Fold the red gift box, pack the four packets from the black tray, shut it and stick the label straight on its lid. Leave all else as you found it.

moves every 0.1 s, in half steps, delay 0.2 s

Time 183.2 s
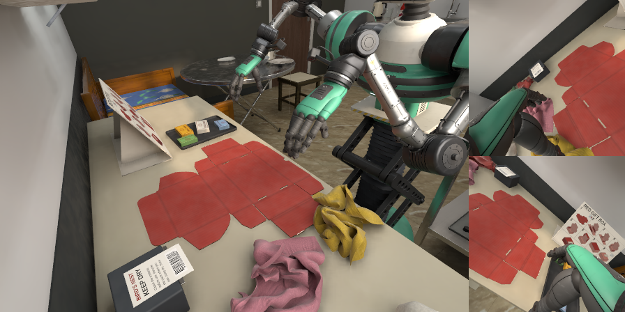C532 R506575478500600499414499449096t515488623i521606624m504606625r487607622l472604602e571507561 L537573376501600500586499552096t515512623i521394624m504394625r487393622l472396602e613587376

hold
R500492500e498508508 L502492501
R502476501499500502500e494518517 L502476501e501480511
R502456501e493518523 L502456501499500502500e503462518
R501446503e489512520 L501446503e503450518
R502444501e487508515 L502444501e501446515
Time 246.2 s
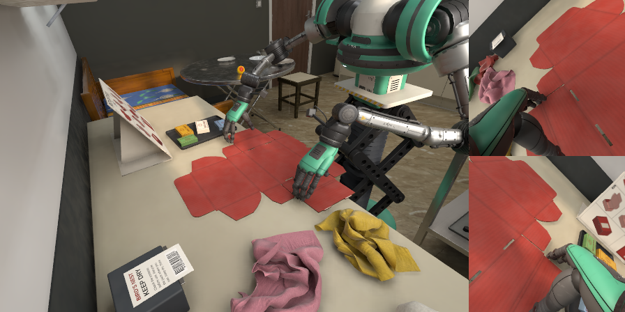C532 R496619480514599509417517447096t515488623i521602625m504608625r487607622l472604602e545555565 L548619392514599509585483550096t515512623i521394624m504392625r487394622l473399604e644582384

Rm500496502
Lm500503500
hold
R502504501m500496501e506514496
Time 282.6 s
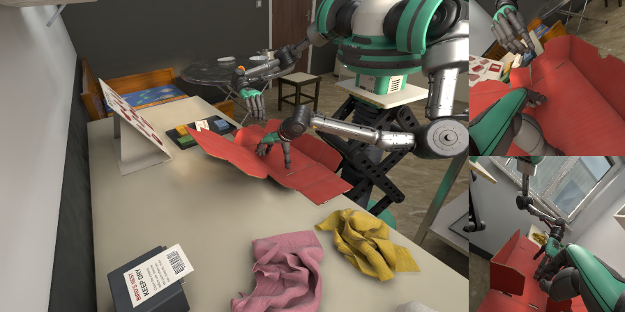C532 R516598476515586451528449419008t514534624i522556627m504557625r488556621l472559610e557565571 L527621431498600501556502417096t515510623i521396625m505395626r487393622l472395602e617582382

R503536609488548496500i499509500r500508500l501508500e585436579
R504546597485542499500t500498500i499503499e571442559 Lm496497500
R512566578478534500500e579506522 Lt503498500
R520592562470526502500e601588478 Lt503499500
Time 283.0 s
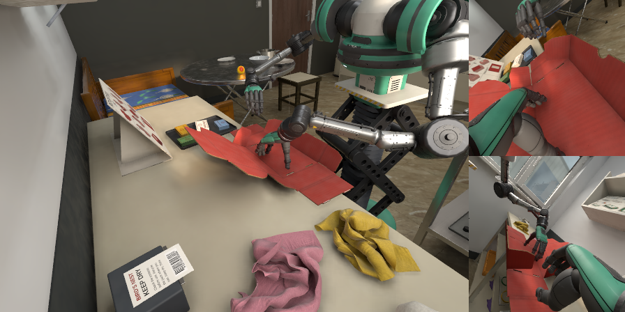C532 R516603499498582442499442418037t515521624i522573626m504572625r488572622l472574610e575554591 L527621431498600501556502417096t515510623i521396625m504395626r487393622l472395602e617582382

R519580541475518501500t500501501i500499500e587596461
R509544518 Lt503498501
hold
R496504498500500500500 Lm497497501
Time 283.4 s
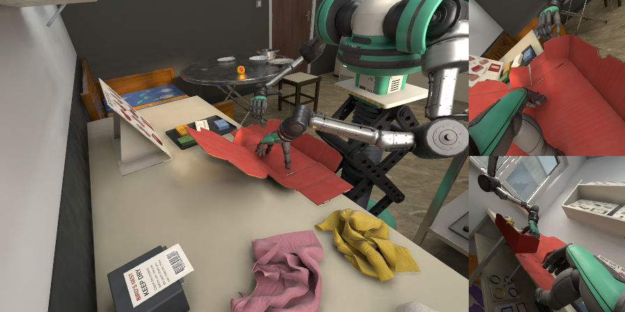C532 R520617510487571430487429431037t515520624i521573625m504572625r488573622l473575610e593563590 L527621431498600501556502417096t515510623i521396625m504394625r487393622l472395602e617582382

hold
Lt503499500m497496501
hold
hold
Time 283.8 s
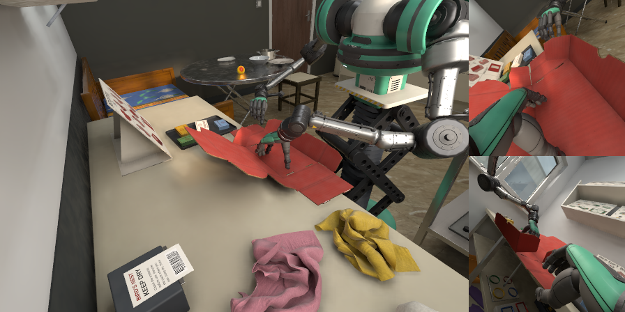C532 R520617510487570430487429431036t515521625i521572625m504572625r488573622l473575610e594565589 L527621431498600501556502417096t515510623i521396625m504394625r487393622l472395602e617582382

hold
R501520494500502500500e509518487 Lt503498500
R502538487500504500500e515536474
R494540477e507538470
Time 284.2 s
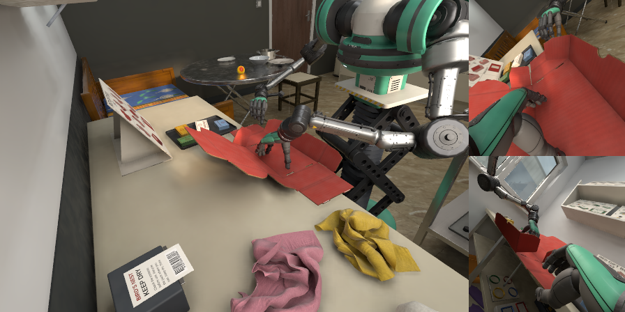C532 R520618510487571430487429431036t515521625i521572625m504572625r488573622l473575610e594565589 L527621431498600501556502417096t515509623i521396625m504394625r487393622l472395602e617582382

R480528469
R466512465502502501500 Lt503498501
R463496467
R473458477501498498500 Lm496496500
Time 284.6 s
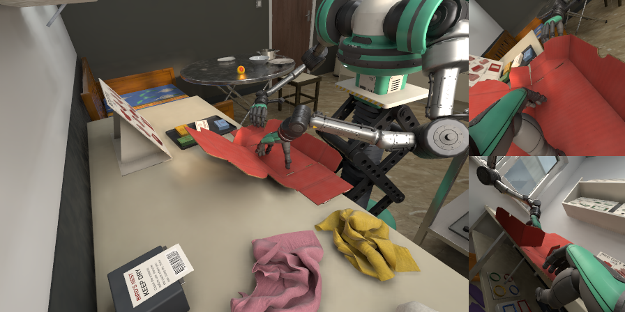C532 R519624506486570430486429431036t515521625i521572625m504572625r488573622l473575610e594572584 L527621431498600501556502417096t516509623i521396625m504393625r487393622l472395602e617582382

R489420486501492498500e481466528
R498402481500484500500e473454536
R503402468500478500500
R508410453500474500500t500501499 Lm497496500
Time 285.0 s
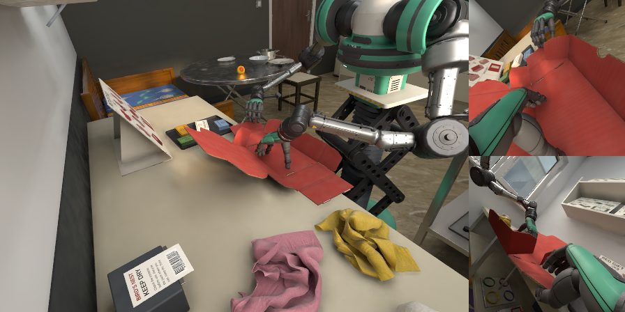C532 R514613500488571431488430430036t515521625i521572625m504572625r488573622l473575610e590570584 L527621431498600501556502417096t516509623i521396625m504394625r487393622l472395602e617582382

R516418438503474499500
R524430427507476499500 Lm498496500
R530442419511480501500t500503500e450484492
R537460414513484502500e452490484
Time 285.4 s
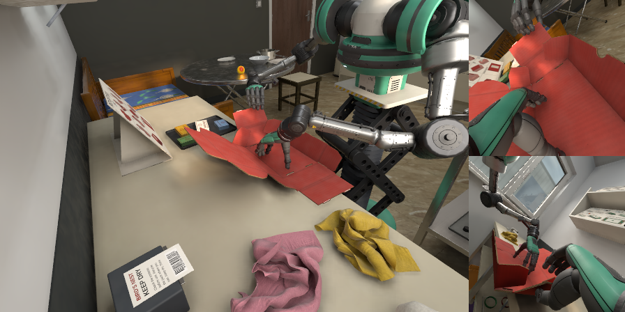C532 R518595489500572431501431428038t515519624i521572625m504572625r488573622l473575610e581564587 L527621431498600501556502417096t516509623i521396625m503394625r487393622l472395602e617582382

R544474410513486500500t500504500e454502476
R546490407513488500500e456514464 Lm498496501
R543502412511490501500e458520458 Lt502498500
R526504444506492501500
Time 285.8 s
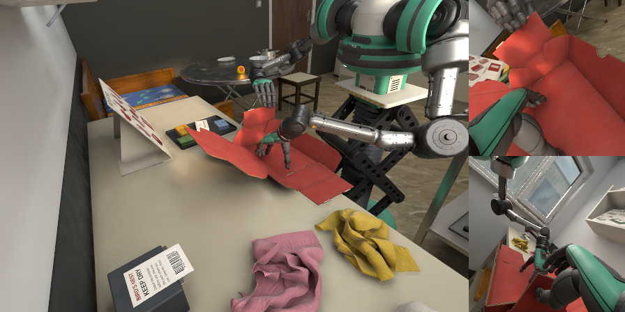C532 R527588471508578439510438422037t514520624i521572625m504572625r488573622l473575610e571562584 L527621431498600501556502417096t516509623i521396625m504394625r487393622l472395602e617582382

R505498482502498501500t501501500i500503500m500503500r500502500l500503500
R474474520504502502500t501494500i500508500m500508500r500508500l500508500
R451452538510504503500t502486500i500513500m500513500r500513500l500513500
R447458525527498505500t501479499i500516500m500516500r500515500l500515498
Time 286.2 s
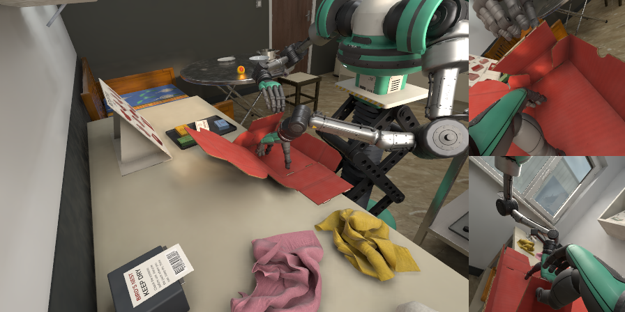C532 R531588462510581443514442420039t514520625i521574626m504574625r488575622l473577610e565565578 L527621431498600501556502417096t516509623i521396625m504393625r487393622l472395602e617582382

R455476500541490508500t501477498i500516500m500516500r500515500l500513496 Lm498497501
R461488484551484510500t500482498
R464494482548484511500t500489498
R477496488532490507500t500497500
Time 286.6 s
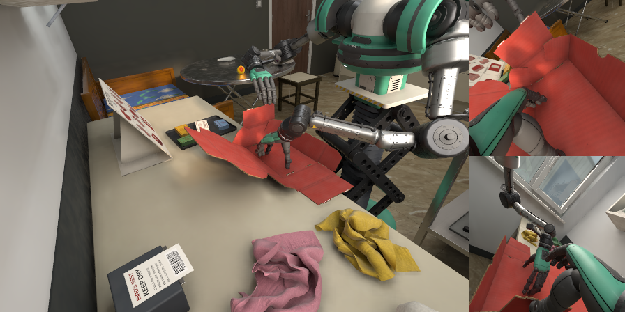C532 R523580467508590457518457412078t516498624i521592626m504591626r488591622l472593608e557558577 L527621431498600501556502417096t516509622i521396625m504393625r487393622l472395602e617582382

Rt499506502 Lm498497500
Rt499509502
hold
Rt500504500
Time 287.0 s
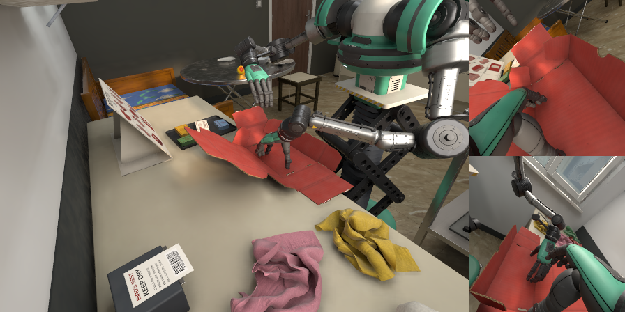C532 R519580465506598480527480406091t516490623i521596626m504596626r488596622l473595607e546555567 L527621431498600501556502417096t516509622i521396625m504393625r487393622l472395602e617582382

hold
hold
hold
hold
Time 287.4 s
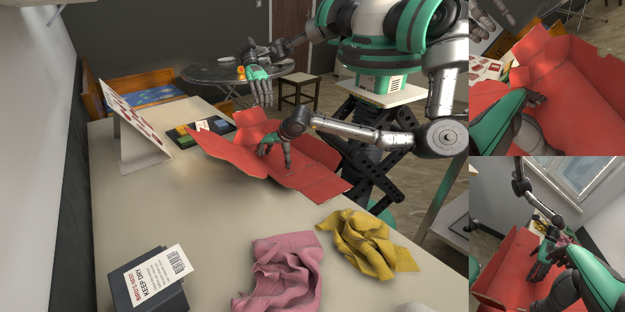C532 R519580465505598480527479406083t515498624i521596626m504596626r488596622l473595607e546555567 L527621431498600501556502417096t516509622i521396625m504393625r487393622l472395602e617582382

R498520472508494502500 L500480500t501492503i500502500m499501501r500503500l500502501
R501540445515490506500 L500436500t499488503i500505501m500505501r500505500l500503502
R504550430519488507500 L504402497501500498500t498491501i500503500m501506500
R504550435520488508500 L519400494504500502500t499497500i500499499r500504500
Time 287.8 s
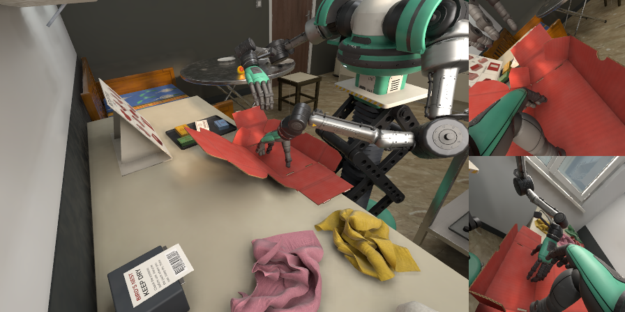C532 R519581464505598482528481406083t515498624i521596626m504596626r488596622l473595607e545556565 L527620431500600500556500417096t517507623i521397625m503392625r487394622l472396603e617581382

R506554440519490507500 L551420488512502506500t500499499m500504499r500504500l500503502
R504564448514492507500 L581442490523506512500t500498499i500496498m501504499r500504500l500504502
R499584457511496505500m496508500r500509500e494514450 L605454497527512518500t500497500i500492498m503501499r500504500e625484472
R490590468509500505500m492510500r500510499 L615464503528516521500t500495500m506502499r502501499l500502501e643476483
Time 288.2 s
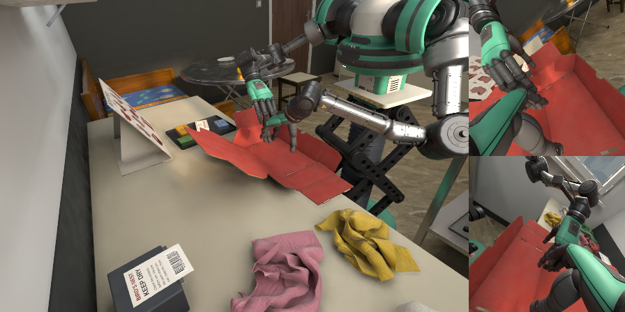C532 R519590451502600495537494407080t515498624i522596626m509589625r488589622l473595607e539558550 L531603427499600503558503418078t515498625i521405627m501407627r487400622l472399604e618578377

R502486501498502499500t500501500i498498500m488510500r500503499l499501500 L495502502498500499500t500494500i500493498m508501499r503503499l501502501e495500502
Ri499498500m495501500r500498500 L438526484m501505499r501503499l501502501e430510505
R503464513498500499500m499498500 Lt499496500m500505500r500504500l500503501
Lt500496500m500505500r500505500l500504502
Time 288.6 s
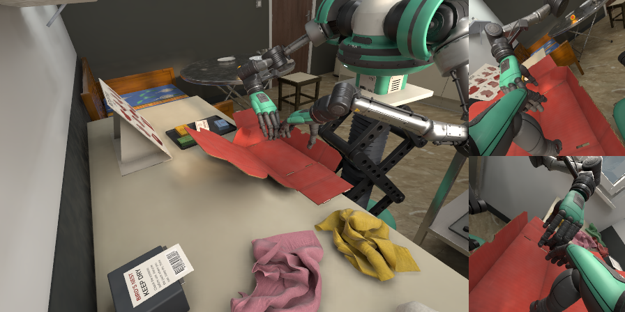C532 R521595447500600495543495410082t515498624i523595626m502595626r488598621l472596607e539560545 L541600424496599513560513421070t515492624i521397625m504416625r488408622l472403606e636575373

Rm502501500 Lt500496500m500505500r500505500l500502501
Rm503502500 Lt500496500m500505500r500504500l500505502
Lt500497500m500505500r500505500l500507502
Lt500497500m499505500r500505500l500504501
